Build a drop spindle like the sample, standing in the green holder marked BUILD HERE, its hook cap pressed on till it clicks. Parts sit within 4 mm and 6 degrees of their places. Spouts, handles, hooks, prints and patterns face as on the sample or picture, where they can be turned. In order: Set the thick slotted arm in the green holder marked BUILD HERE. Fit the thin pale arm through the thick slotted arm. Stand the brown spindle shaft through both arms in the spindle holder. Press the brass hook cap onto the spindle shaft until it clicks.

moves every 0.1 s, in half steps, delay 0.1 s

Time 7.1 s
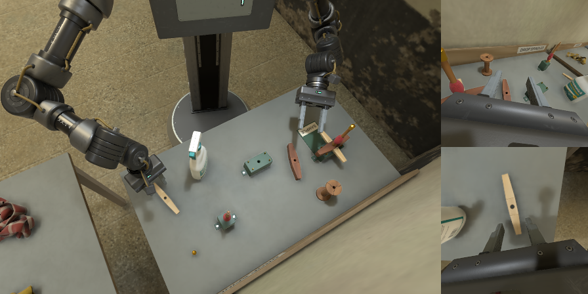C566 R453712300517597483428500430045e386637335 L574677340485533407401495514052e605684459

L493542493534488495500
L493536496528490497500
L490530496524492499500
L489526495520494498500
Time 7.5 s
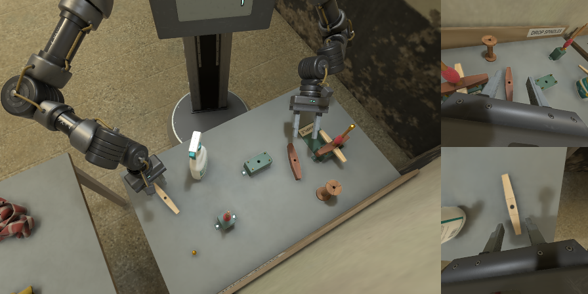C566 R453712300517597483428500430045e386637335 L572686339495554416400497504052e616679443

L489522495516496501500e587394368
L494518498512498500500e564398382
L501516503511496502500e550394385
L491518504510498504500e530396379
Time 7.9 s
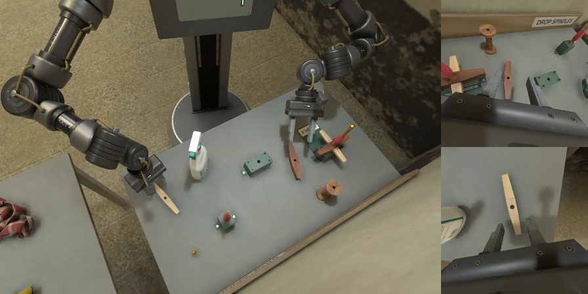C566 R453712300517597483428500430045e386637335 L570691337499564423400497500052e632661419

L492518502512498503500e513390368
L504516500512496500500e500384370
L510514499511496498500e486396384
L506516502511496498500e475418398
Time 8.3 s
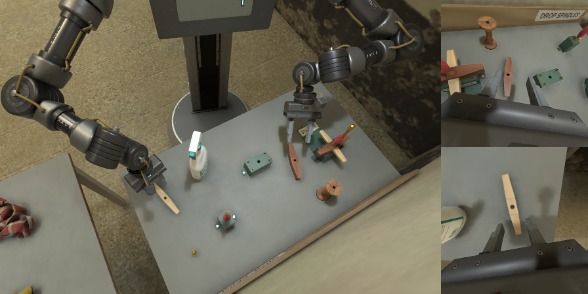C566 R453711300517597483428500430045e386637335 L569693338500568427400497497052e636641396

L503516499513496499500e461428402
L502526494522492500500e443414392
L501540491533486500500e433418396
L499550487538484500500e448442425
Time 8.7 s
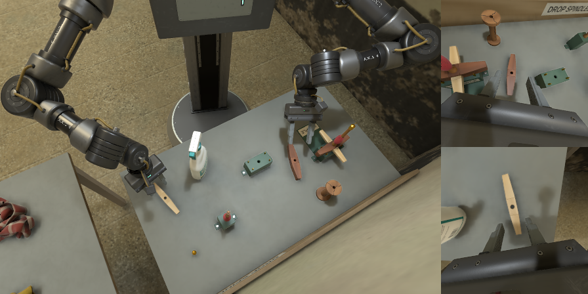C566 R453712300517597483428500430045e386638335 L570696338503574432400498493052e629626377

L498552489537486502500e467476462
L498544489525492502500e487504487
L499534490513496501500e494516498
L500520493e502514504
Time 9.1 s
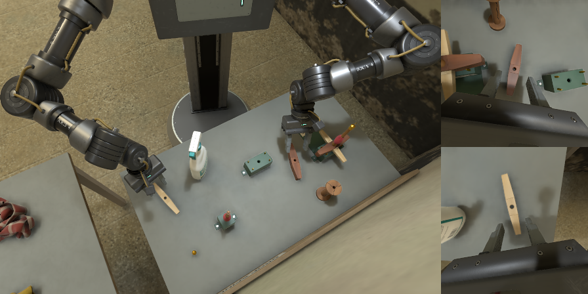C566 R453712300517597483428500430045e386637335 L570705335508586450401500484052e622619367

hold
L498500499
hold
hold
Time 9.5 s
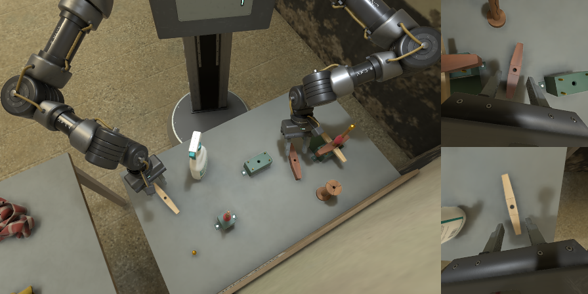C566 R453712300517597483428500430045e386637335 L570708334508587452401500484052e622621368

R502512497e502496497 L500508496
R503524492e506494494 L502518489
R504532490e508500495 L506532480
R504530493 L506540475
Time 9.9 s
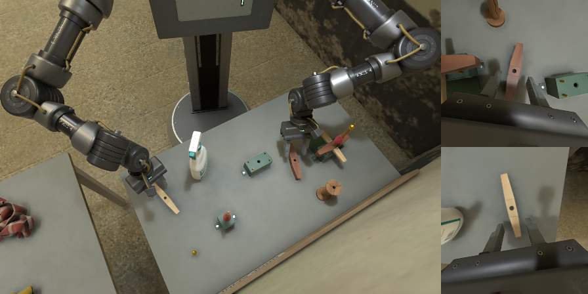C566 R453715299517597483428500430045e387637335 L570710333508587452401500484052e622622368

R504522498 L505536477
L502526485
L500514493
hold
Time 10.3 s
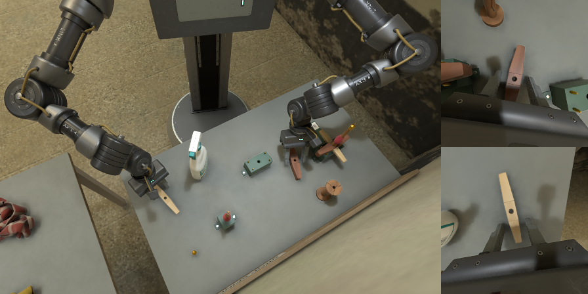C566 R454718299517597483428500430045e388638335 L571716329508587452401500484052e623627370

L500500500
R500500500500500500460 L500498500500500500460
R500500500500500500460 L500498500500500500460
R500500500500500500460 L500500500500500500460
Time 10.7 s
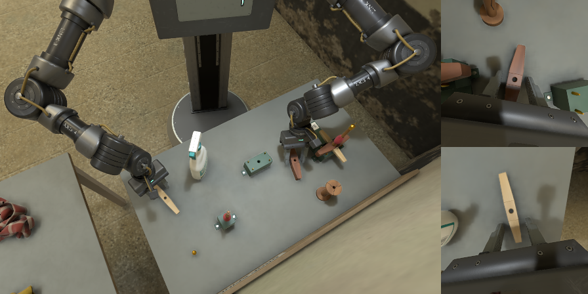C566 R454718299517597483428500430045e388638335 L571717329508587452401500484042e623627370

R500498500500500500461 L500500500500500500465
hold
hold
R500500500
hold
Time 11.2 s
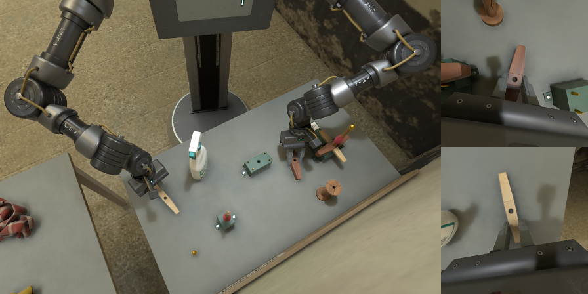C566 R454718299517597483428500430019e388638335 L571717329508587452401500484027e623627370

hold
L500488500
L497474501500502500500
L489460498499512502500
L479454499500524500500
L472456496500534500500
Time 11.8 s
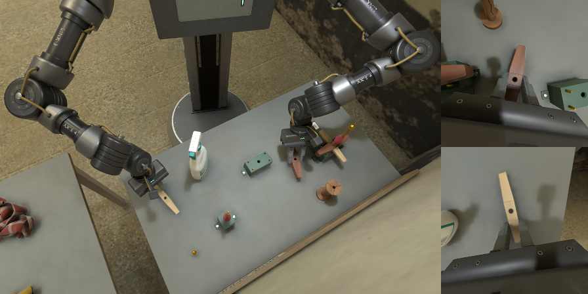C566 R454718298517597483428500430019e388638335 L571713329507587452401500486027e623625370

L467460496500540500500
L467468493500542500500
L465470495500542500500
L463472495500542500500e508482505
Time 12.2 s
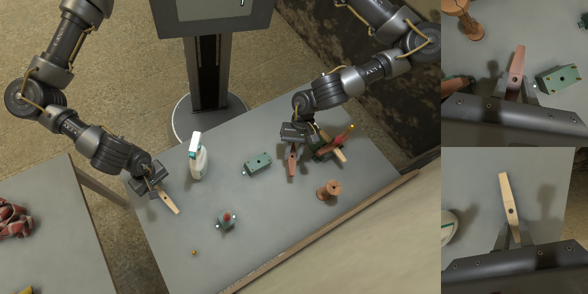C566 R454718299517597483428500430019e388638335 L565705328495587452401500511027e626620372

L460472496499542502500e505478503
L458474495499542502500e504482500
L460478496500540500500
L460478496500540500500
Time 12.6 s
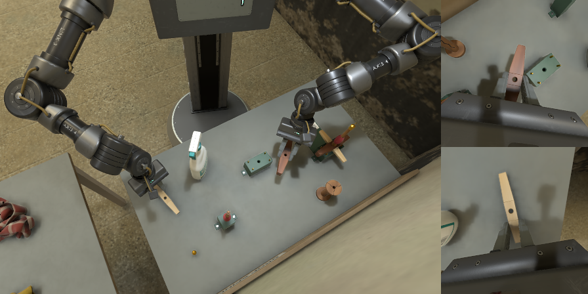C566 R454718299517597483428500430019e388638335 L557700327482587455407500538027e627617372

L458480495500542500500
L457482496500542500500
L456486495500542500500
L454488497500540500500
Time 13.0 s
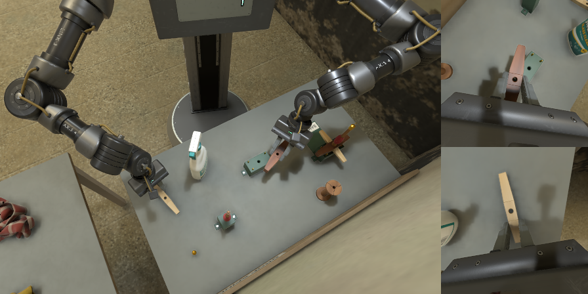C566 R454718299517597483428500430019e388638335 L550697326471588462421501562027e626615371

L454492497500540500500
L456502495500538500500
L457514496499534502500
L471526498499522502500
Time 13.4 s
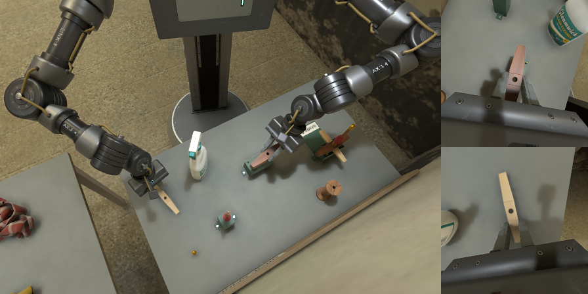C566 R454718299517597483428500430019e388638335 L541695325462588471440501580027e622614367

L486528500500512500500
L497520501
hold
hold
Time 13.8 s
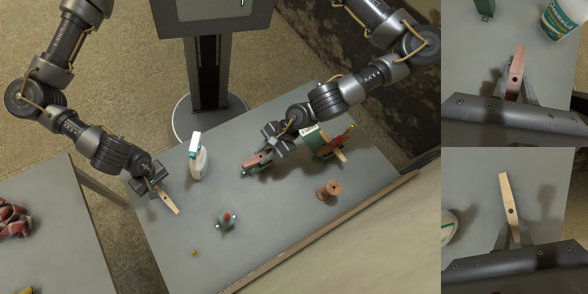C566 R454718298517597483428500430019e388638335 L537700325459588475449500586027e619618365

hold
L500504500
L501512498
L500518500
L500520500
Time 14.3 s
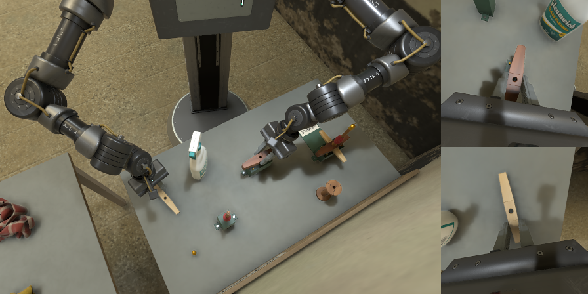C566 R454718299517597483428500430019e388638335 L537701325459588475449501586027e619619365

L500518500
L502516501
L500508500
hold
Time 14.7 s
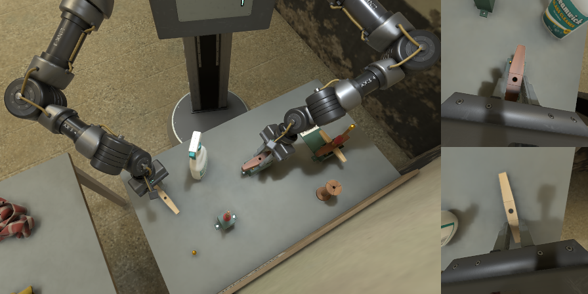C566 R454718299517597483428500430019e388638335 L537705325459588475449501586027e619621365

L499502502
hold
hold
L500500500
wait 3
L500500500500500500516
hold
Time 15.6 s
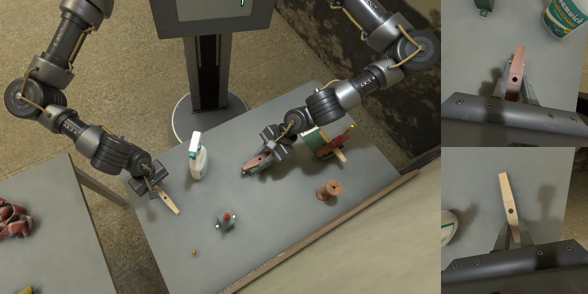C566 R454718299517597483428500430019e388638335 L537705325459588475449500586027e619622365

hold
hold
R500494500 L502496501
R500480500 L507488504
R502458501e496472491 L515470507
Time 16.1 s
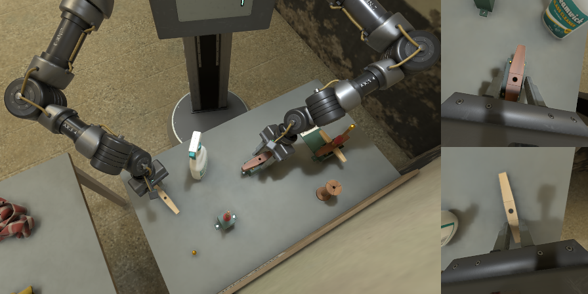C566 R454718299517597483428500430019e388638335 L537705325459588475449500586043e619622365

R503430502e494436480 L523442505
R506404506e494404472 L522422488499500502500
R507386512500502500500e497382472 L509416456499502502500
R511378516500504500500e502370475 L492424426499504502493
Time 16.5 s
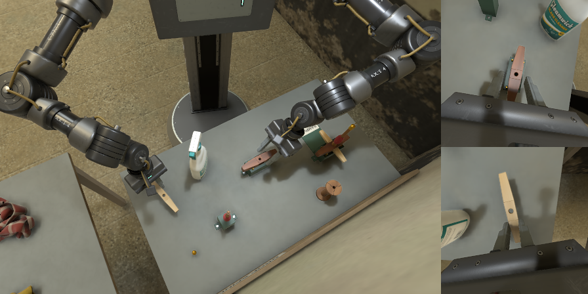C566 R455706299517597482428500430019e387628332 L540696325458587475449501586043e623615367

R513376517e507366481 L476434404499506502500
R515380521502504501500e512366489 L465452399501504503500
R519378526502506501500e517368496 L456460394498504503500
R525380532502506501500e524368503 L451470395498504503500
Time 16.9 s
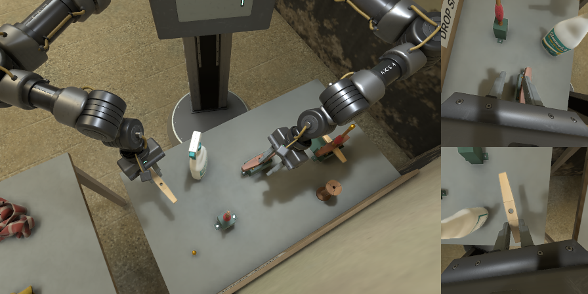C566 R457683302517597481427500432019e388603328 L537683309456587476452500588036e616606361

R529380537502506501500e524376511 L443480395498504503500
R532380539e529376518 L437488401498504503500
R534386543503504499500e531390522 L433502415
R539392551501506498500e536388530 L438510434497502501500
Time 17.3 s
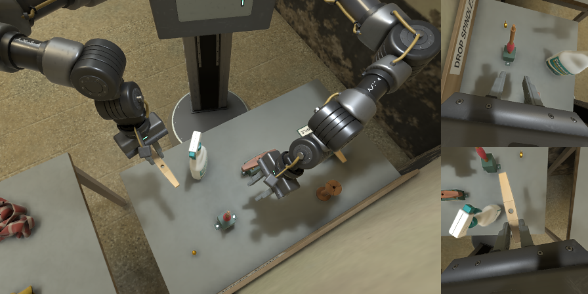C566 R462660309516597481424499435019e392579330 L527678289453585477454499589036e599604350

R546396558500506500500e542394531 L451514457
R554406568500504500500e550406529 L469512478
R563422576502504501500e559426523 L488508492
R573446582500506500500e573438516
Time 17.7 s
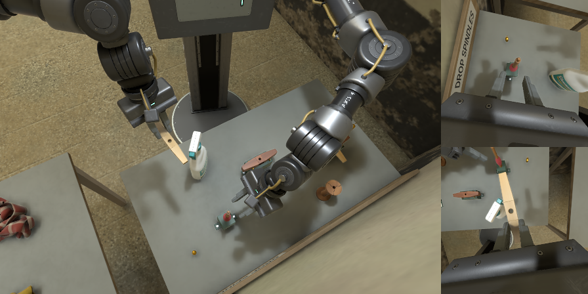C566 R469641319515597481422500438019e400559335 L517680279453585477455500590036e585606345

R579478588500506500500e594454505
R582512588e608472495
R579546581503504499500e618494485
R572570569503506499500
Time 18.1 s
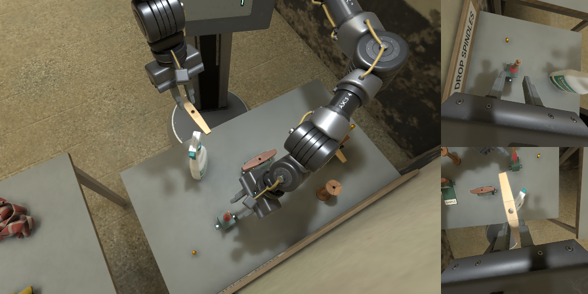C566 R484635335514597480420499440019e417549337 L516680279453585476455500589036e584606345

R566588561501506498500 L500500500
R561596553501506498500
R556602545
R552604538500506500500
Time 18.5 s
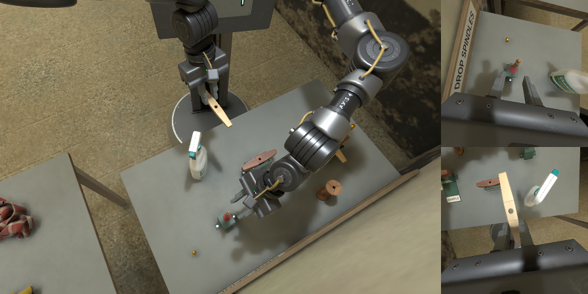C566 R497650347514597480418500443019e441555333 L516681279453585476455500589036e584606345

R549610531e613584494
R547614527498506499500
R545614522
R544614516498504499500
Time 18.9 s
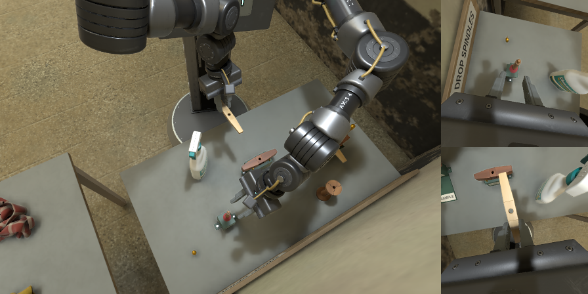C566 R507671354513597480416500446019e463571330 L516681279453585476455500589036e584606345

R545614507500504500500e558618499
R546610498500504500500
R546600487
R542580475
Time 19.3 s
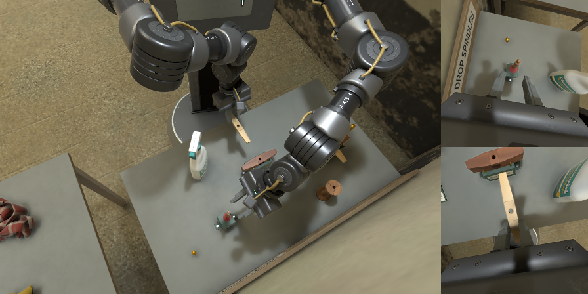C566 R516693356512597480414500449019e475593330 L516680279453585476455500589036e584606345

R533548471
R520520472
R511504483
R503498492
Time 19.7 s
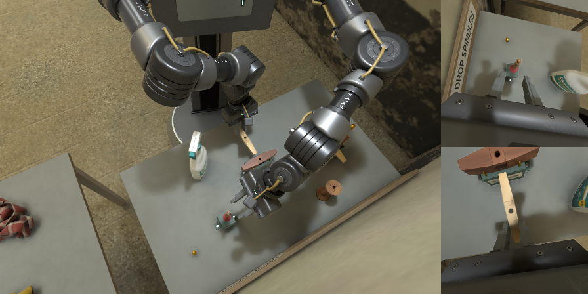C566 R522704352512597479414500449019e477603331 L516681279453585476455500589036e584606345

hold
hold
R504500493 L493502496
R508500488 L484508492
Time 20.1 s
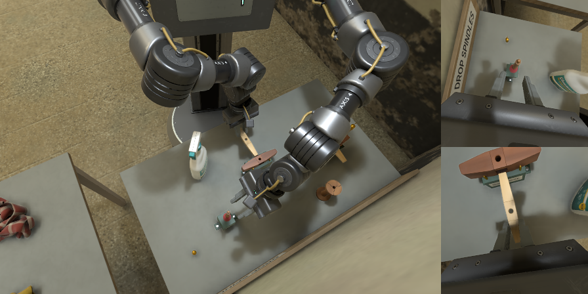C566 R523704350512597479414500449019e477603330 L516681279453585476455500589036e584606345

R511500483 L472514485
R510498485 L465516480
R506498490 L467514481
L474510488
